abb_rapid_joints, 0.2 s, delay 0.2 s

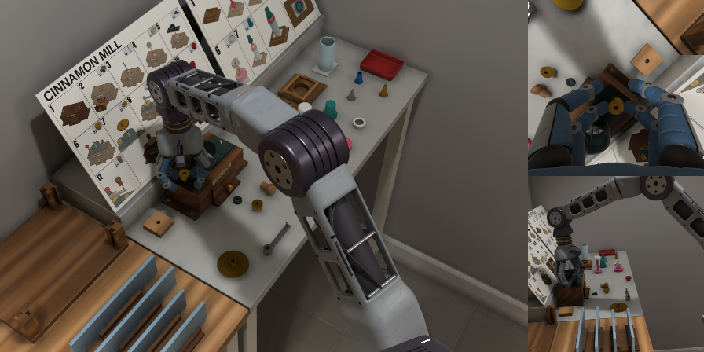R joints 16 36 76 3 72 -59, 915 -167 98, -6 6 -100, 74 67 0, 35, tips 18 -26 146, 18 25 147, -18 17 145, -18 -17 145. Torso joints 314. Camera 252 534 1194, 36 -55 -75, -83 -55 1
MoveAbsJ [16.5,36.3,75.9,2.7,72.2,-59.3], vmax, fine, tool0;
g_MoveTo 35.0;
Set_thumb [18.1,-25.7,146.3];
Set_index [18.4,25.3,146.8];
Set_middle [-18.4,17.4,145.1];
Set_ring [-18.4,-17.5,145.0];
Set_torso [314.4];

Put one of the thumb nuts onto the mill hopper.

MoveAbsJ [16.7,35.9,76.7,5.0,69.3,-21.6], vmax, fine, tool0;
g_MoveTo 35.3;
Set_thumb [18.1,-25.8,146.4];
Set_index [18.4,25.6,146.9];
Set_middle [-18.4,1.2,138.9];
Set_ring [-18.4,-1.2,138.8];
